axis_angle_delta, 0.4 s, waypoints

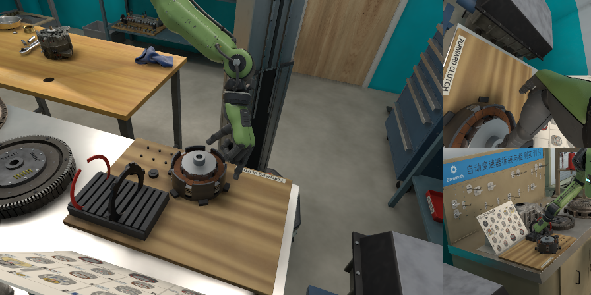R 235 -413 139, -19 -45 -87, 97 4 -23, 71, tips 15 -12 123, 15 104 124, 7 44 74, -10 40 66. Base. Camera 626 -728 617, -59 46 -66, 56 82 7

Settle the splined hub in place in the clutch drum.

position: -0.5 -0.5 0.6; rotation: 0.07 -0.11 -0.99 25.3; gripper: 7.0; thumb: 0.0 0.0 0.0; index: 0.0 0.2 -0.1; ring: 0.0 0.0 0.0
base: 0.0 0.0 0.0
